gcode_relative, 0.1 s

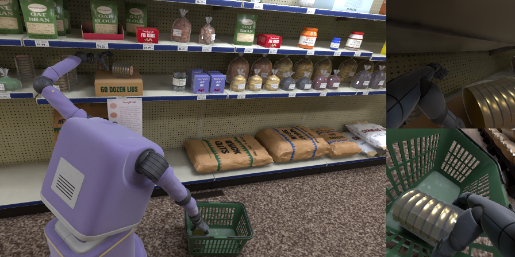R 561 -308 166, -9 24 -97, 54 -80 -24, 81, tips 16 -11 104, 26 86 107, 7 86 107. L 558 544 1098, 70 -28 -66, -69 -53 -50, 83, tips 17 24 96, 26 -106 98, 7 -106 98. Camera -426 -884 1539, 72 51 -47, 62 -78 9

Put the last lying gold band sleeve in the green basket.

T1 G91 G1 X0.0 Y0.0 Z0.0 A0.0 B0.0 C0.0 S65.9
T2 G91 G1 X8.1 Y-9.0 Z-6.6 A-0.4 B0.5 C0.2 S82.6
